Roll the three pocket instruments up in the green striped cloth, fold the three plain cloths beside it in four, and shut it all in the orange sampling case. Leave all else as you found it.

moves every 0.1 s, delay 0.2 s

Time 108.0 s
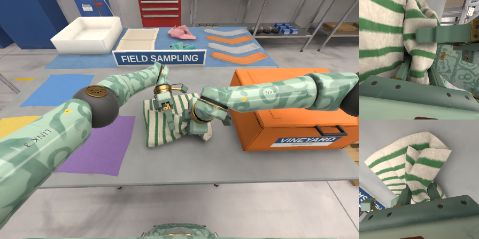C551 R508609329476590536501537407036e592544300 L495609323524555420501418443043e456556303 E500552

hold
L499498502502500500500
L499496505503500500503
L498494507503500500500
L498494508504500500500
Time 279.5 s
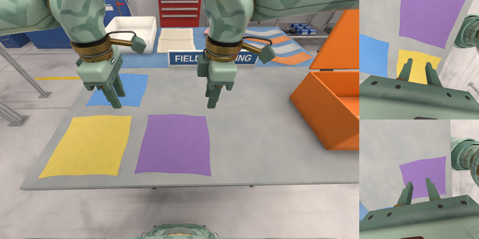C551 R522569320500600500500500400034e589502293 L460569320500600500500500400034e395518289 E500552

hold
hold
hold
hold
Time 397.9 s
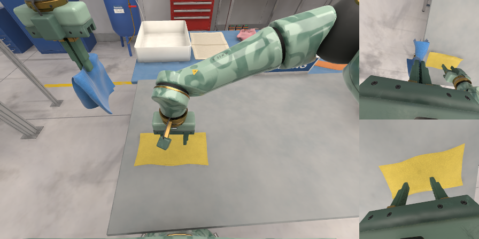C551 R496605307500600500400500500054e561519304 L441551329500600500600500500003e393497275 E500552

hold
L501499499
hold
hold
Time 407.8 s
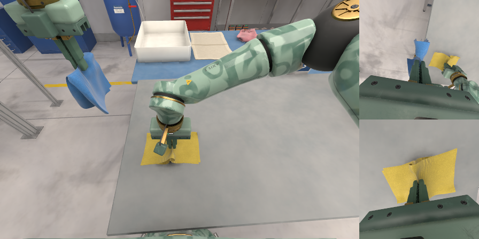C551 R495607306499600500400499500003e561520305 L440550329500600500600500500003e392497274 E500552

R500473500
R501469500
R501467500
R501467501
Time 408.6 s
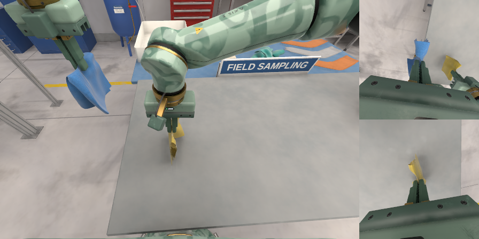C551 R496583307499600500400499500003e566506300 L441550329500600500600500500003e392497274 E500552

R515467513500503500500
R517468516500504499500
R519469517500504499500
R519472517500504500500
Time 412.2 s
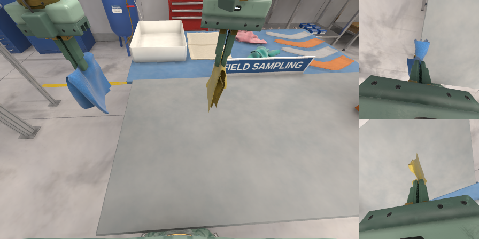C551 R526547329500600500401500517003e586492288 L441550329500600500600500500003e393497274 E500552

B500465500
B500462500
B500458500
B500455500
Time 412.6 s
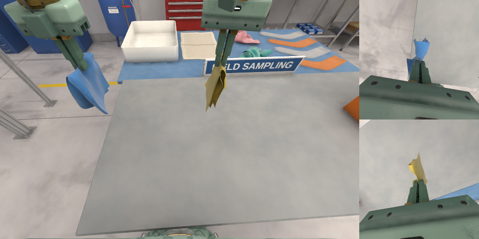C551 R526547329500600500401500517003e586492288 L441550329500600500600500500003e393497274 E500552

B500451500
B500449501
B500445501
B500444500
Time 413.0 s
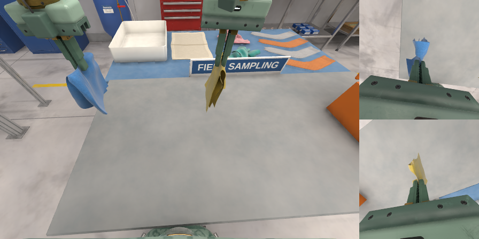C551 R526547329500600500401500517003e586492288 L441550329500600500600500500003e393497274 E500552

B500440500
B500439500
B500437500
B500435500
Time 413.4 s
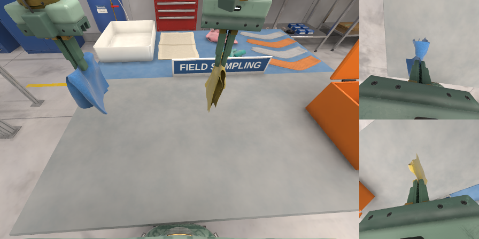C551 R526547329500600500401500517003e586492288 L440550329500600500600500500003e392497274 E500552

B500433500
B499432500
B499432500
B500430500
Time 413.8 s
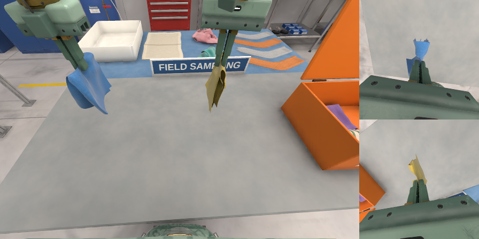C551 R526547329500600500401500517003e585492287 L440550329500600500600500500003e392497274 E500552

B500430501
B500429501
B500429500
B500431500
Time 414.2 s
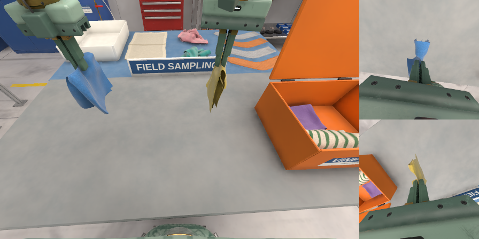C551 R526547329500600500401500517003e586492287 L441550329500600500600500500003e392497274 E500552

B500430500
B500430500
B500431500
B500434500
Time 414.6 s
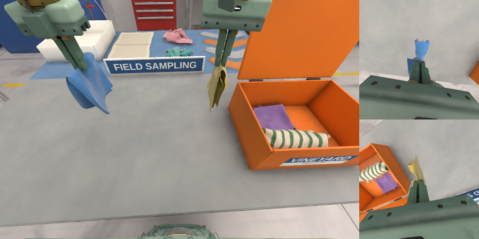C551 R526547329500600500401500517003e586492288 L441550329500600500600500500003e393497274 E500552

B500435500
B500436501
B500437501
B500440500
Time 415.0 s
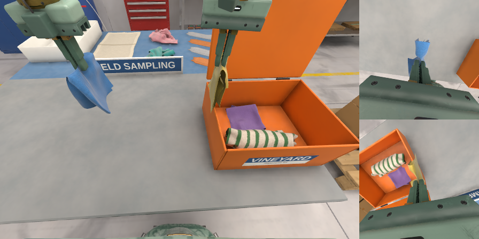C551 R526547329500600500401500517003e586492288 L441550329500600500600500500003e393497274 E500552

B500441500
B500445500
B500448500
B500450500
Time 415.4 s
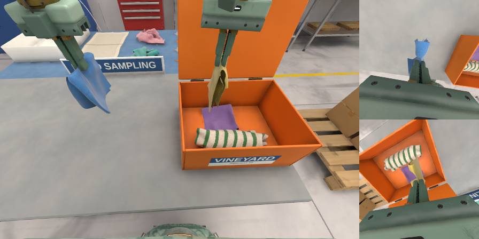C551 R526547329500600500401500517003e585492288 L440550329500600500600500500003e392497274 E500552

B500452500
B499456500
B499460500
B500463500
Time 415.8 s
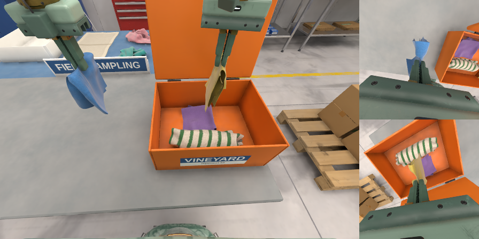C551 R526547329500600500401500517003e585492287 L440550329500600500600500500003e392497274 E500552

B500467500
B500470500
B500474500
B500478500
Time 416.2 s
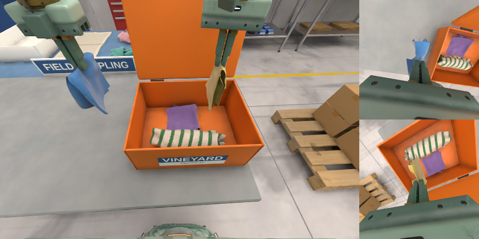C551 R526547329500600500401500517003e584492287 L440550329500600500600500500003e391497274 E500552

B500482500
B500486500
B500490500
B500495500
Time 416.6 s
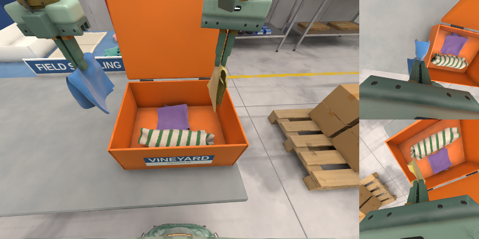C551 R526547329500600500401500517003e585492288 L440550329500600500600500500003e392497274 E500552

R499499499
hold
hold
hold
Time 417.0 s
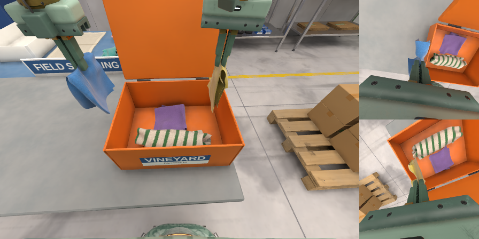C551 R526547329500600500401500517003e586492288 L441550329500600500600500500003e392497274 E500552

hold
hold
hold
hold
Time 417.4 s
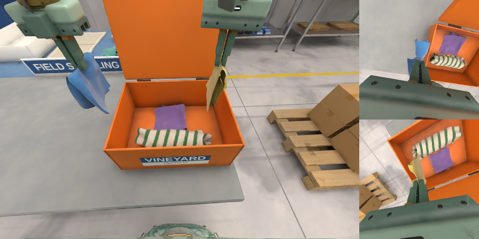C551 R526547329500600500401500517003e586492288 L440550329500600500600500500003e392497274 E500552

hold
hold
hold
hold
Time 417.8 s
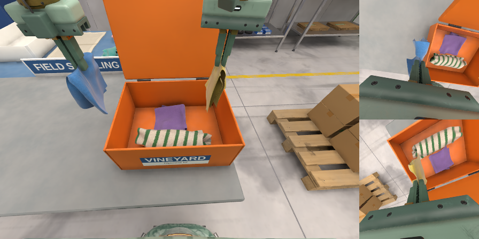C551 R526547329500600500401500517003e586492288 L440550329500600500600500500003e392497274 E500552

hold
hold
hold
hold
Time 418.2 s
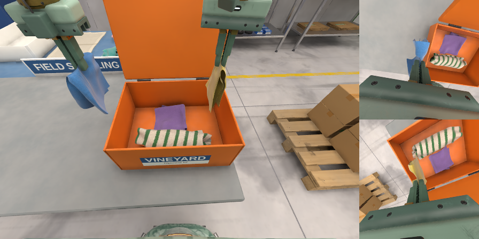C551 R526547329500600500401500517003e586492288 L440550329500600500600500500003e392497274 E500552

hold
hold
hold
hold
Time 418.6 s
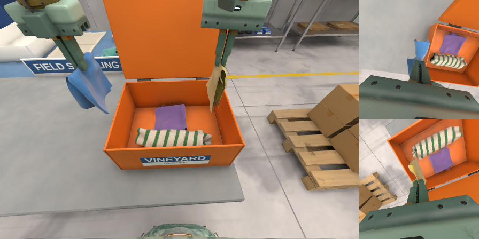C551 R526547329500600500401500517003e586492288 L440550329500600500600500500003e392497274 E500552

hold
hold
hold
hold
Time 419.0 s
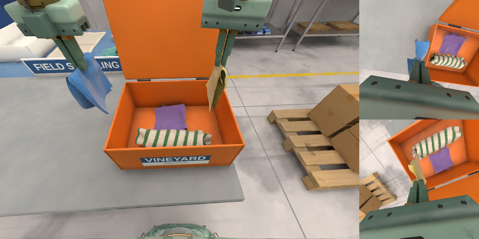C551 R526547329500600500401500517003e586492288 L440550329500600500600500500003e392497274 E500552

hold
hold
hold
hold
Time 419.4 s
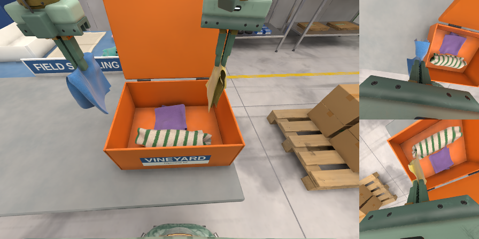C551 R526547329500600500401500517003e586492288 L440550329500600500600500500003e392497274 E500552

hold
hold
hold
hold
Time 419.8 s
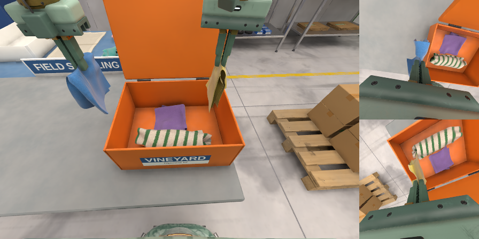C551 R526547329500600500401500517003e586492288 L440550329500600500600500500003e392497274 E500552

hold
hold
hold
R502504504500498500500
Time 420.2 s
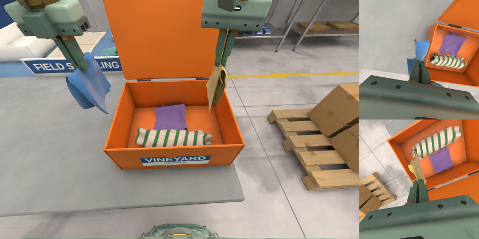C551 R526547329500600500401500517003e586492288 L440550329500600500600500500003e392497274 E500552

R505509509500496500500
R506513512500495500500
R507514513501494500500
R506516512501494500500
R505517510500495500500
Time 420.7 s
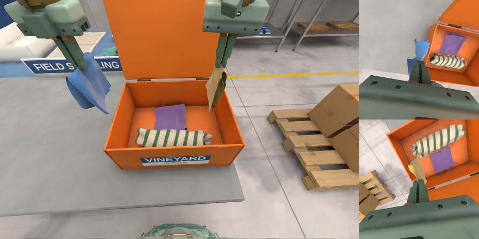C551 R528551333500600500401500511003e586495290 L440550329500600500600500500003e392497274 E500552

R504520507500496500500
R504524506501496500500
R504528504501497500500
R503530503500498500500
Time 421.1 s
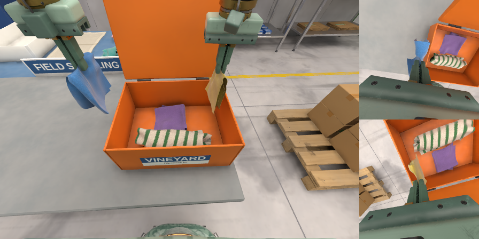C551 R530560337500600500400500504003e587500292 L440550329500600500600500500003e392497274 E500552

R502531503500498500500
R502531503500497500500
R501530501500497500500
R501529500500497500500
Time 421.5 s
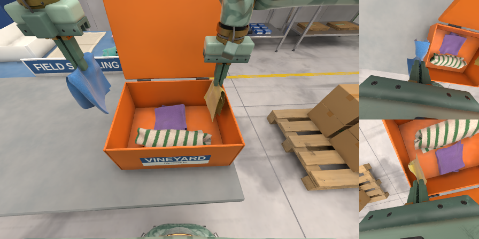C551 R531573339500600500400500500003e588506295 L440550329500600500600500500003e392497274 E500552

R500527500501499498500
R498524500501500497500
R495520499500500496500
R492516499500500495500
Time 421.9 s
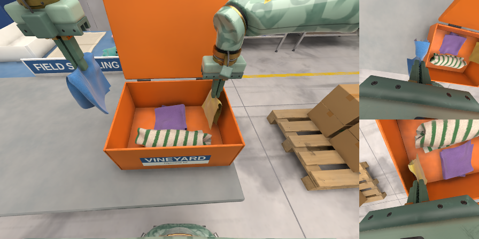C551 R531583339501600500400501497003e588511297 L440550329500600500600500500003e392497274 E500552

R487512499500500495500
R482509499501500495500
R479507499501500494500
R478506499500500493500
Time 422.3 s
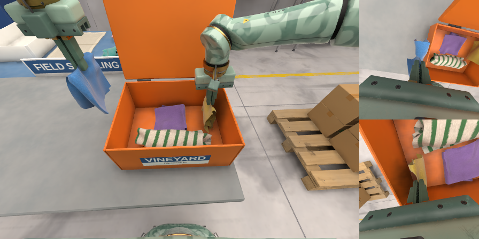C551 R527591339509600500400509497003e578514301 L440550329500600500600500500003e392497274 E500552

R479507499500500493500
R480508498501500493500
R481507498501500493500
R481507499500499492500
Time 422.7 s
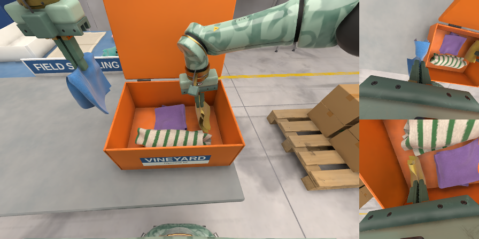C551 R518595339519598500402519497003e564516303 L441550329500600500600500500003e392497274 E500552

R481508499500500492500
R480509499501500492500
R480509499501500493500
R481510499500500493500
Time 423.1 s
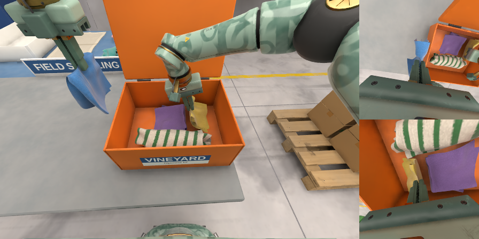C551 R510598339530595501405530497003e549519303 L441550329500600500600500500003e392497274 E500552

R483509498500500494500
R484508498501500495500e476518496
R486507499501499496500e482520497
R488507499500499497500e482519497
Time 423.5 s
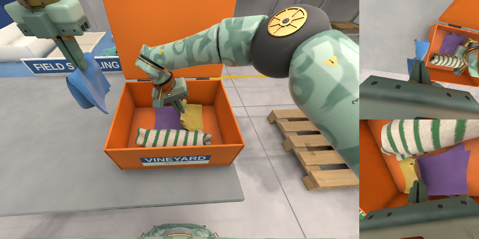C551 R502602338539592501408539497003e536525301 L441550329500600500600500500003e392497274 E500552

R490506500500500497500e484515495
R491504499e488512496
R495502499501500499500
hold
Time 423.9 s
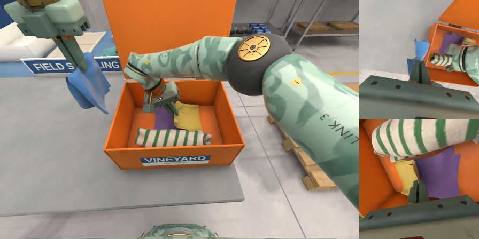C551 R497605338543590501410543497003e530532299 L441550329500600500600500500003e392497274 E500552

hold
hold
hold
hold
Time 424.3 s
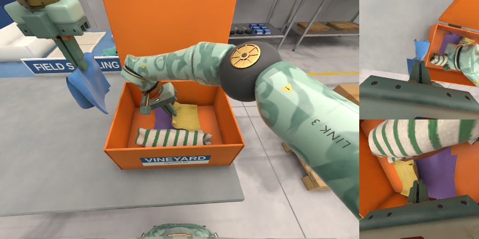C551 R496606338544590502410544497003e530533299 L440550329500600500600500500003e392497274 E500552

hold
hold
hold
hold
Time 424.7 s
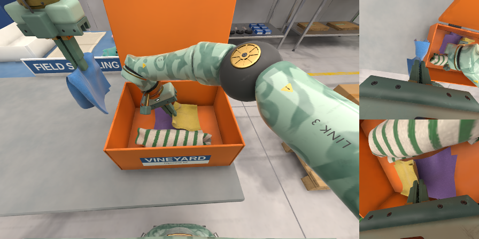C551 R496606338544590502410544497003e530533299 L440550329500600500600500500003e392497274 E500552

hold
hold
hold
hold
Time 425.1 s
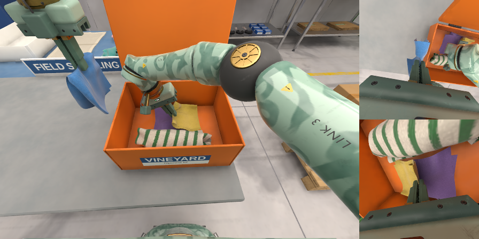C551 R496606338544590502410544497003e530533299 L440550329500600500600500500003e392497274 E500552

hold
hold
R499499499499500500510
R499499499499500500519
R499498500500500501500
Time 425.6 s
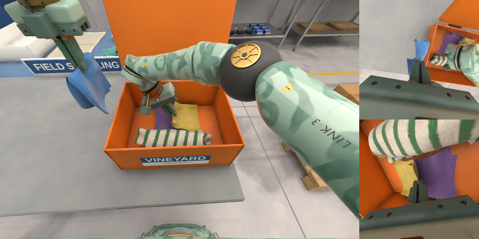C551 R496606338544590502410544497003e529533299 L440550329500600500600500500003e392497274 E500552

R499497500501500501505
R498496500500500502500
R496494499500500503500
R494489499500501505500
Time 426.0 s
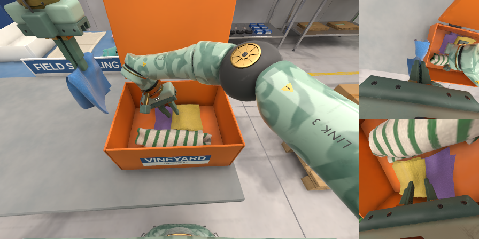C551 R495605338543590502410543497027e530532299 L441550329500600500600500500003e392497274 E500552

R493485499500501507504
R494482499500502508500
R496480499500502509500
R500476499501503511500e529486508
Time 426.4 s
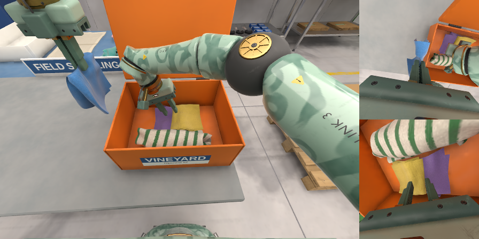C551 R493600338535594501406535498031e534528301 L441550329500600500600500500003e392497274 E500552

R503472498501505512504e535486508
R507470497501506513500
R509470496500507512500
R513471496500509510500
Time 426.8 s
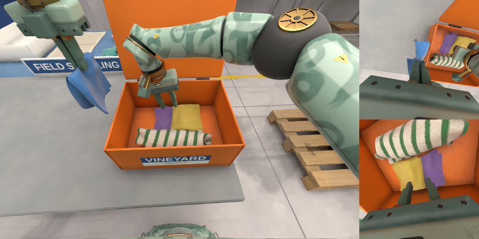C551 R493590337520598501402520504035e547522303 L440550329500600500600500500003e392497274 E500552

R516474496500510508500
R523476494500512505500
R530477492500514503500
R535478490500515502500
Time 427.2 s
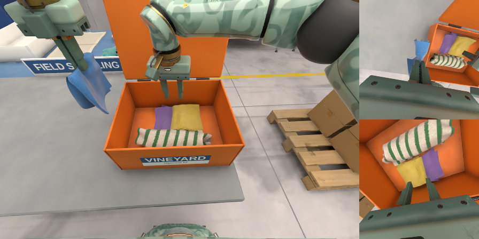C551 R497579336507600500401507515035e559517304 L440550329500600500600500500003e392497274 E500552

R539479490500515502500
R541480489500515502500
R542481489500515502500
R540483489501515502500
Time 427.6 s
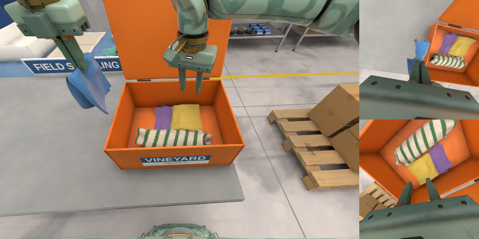C551 R514569332502600500407502538035e581511300 L440550329500600500600500500003e392497274 E500552

R539485489502515502500
R539486489504515501500
R541486489505515501500
R541487489505516501500
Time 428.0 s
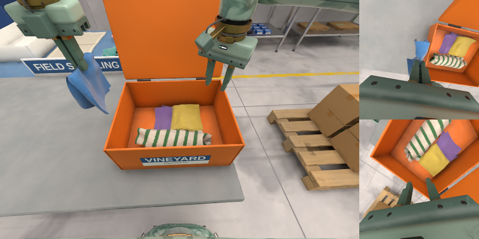C551 R531562328498600503418497557035e598509292 L440550329500600500600500500003e392497274 E500552

R543487488505517502500
R542488489505516502500
R542488488505516501500
R541489488505515501500
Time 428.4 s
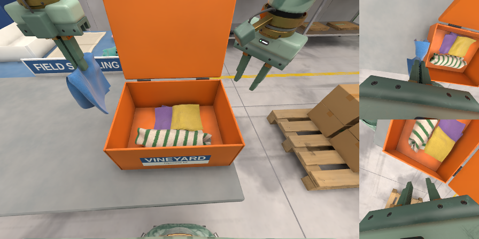C551 R548556323497599512434489574035e615510279 L440550329500600500600500500003e392497274 E500552

R539490489505515501500
R537491489505514501500
R535491490504513501500
R531491491504511501500
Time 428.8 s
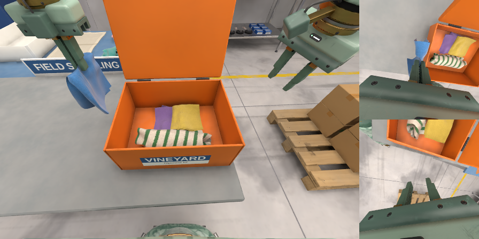C551 R563552319498598519450482585035e624512269 L440550329500600500600500500003e392497275 E500552

R525493493503510501500
R515496496
R505499498500502500500
hold
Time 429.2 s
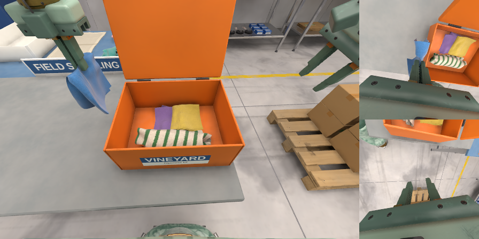C551 R577549315500597526467475591035e632516257 L440550329500600500600500500003e392497275 E500552

hold
R500499500
hold
hold
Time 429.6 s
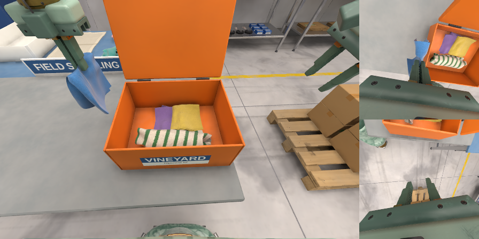C551 R578549315500597526467476591035e632516257 L440550329500600500600500500003e392497275 E500552

L508497502500499500500
L516495505500497500500
L523493507500496500500
L525493508500496500500
L525494507501496500500
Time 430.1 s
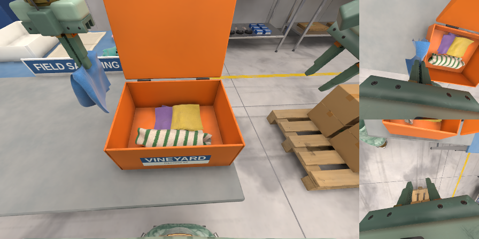C551 R578549315500597526467476591035e632516257 L445549330500600500600500503003e397495278 E500552

L524496507501496500500
L523501507500498501500
L522508507500500502500
L521516506500501503500
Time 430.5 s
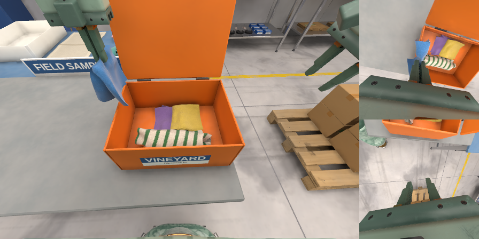C551 R578549315500597526467476591035e632516257 L455547334499600500600501509003e406494283 E500552

L519521506501501503500
L514524505501501503500
L509525504500501503500
L503526502500501503500
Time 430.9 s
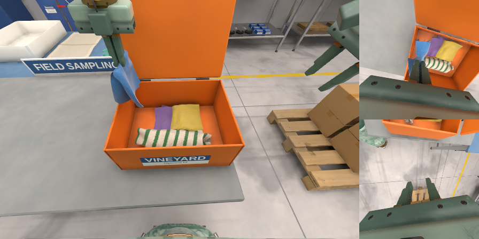C551 R578549315500597526467476591035e632516257 L463553336496600500600504508003e411495288 E500552

L499527502500501503500
L496529501500501503500
L495530502500501503500
L495530501500502504500
